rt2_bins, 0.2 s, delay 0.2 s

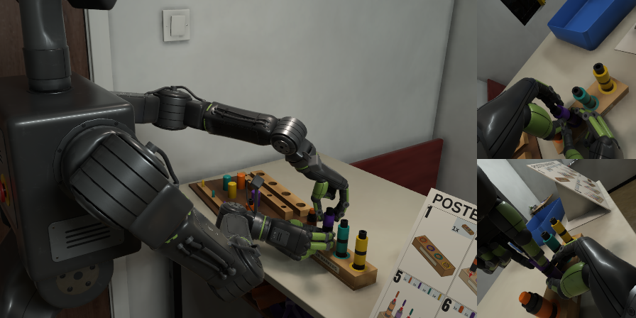R 591 -38 821, 96 -7 -28, -8 -100 0, 17, tips 16 30 124, 24 62 125, 7 62 125, -10 43 56, -22 41 51. L 598 -36 870, 0 0 -100, -95 31 1, 16, tips 15 -31 124, 24 -64 125, 6 -60 125, -9 -40 59, -21 -40 53. Base. Camera -164 -784 1405, 53 77 -36, 83 -56 2

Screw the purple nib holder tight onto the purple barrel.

0 128 128 128 128 128 128 248 128 128 128 128 128 128 128 128 128 128 128 128 128 128 128 129 127 128 127 127 73 251 128 128 128 128 129 128 128 128 128 128 128 128 128 127 127 128 128 128
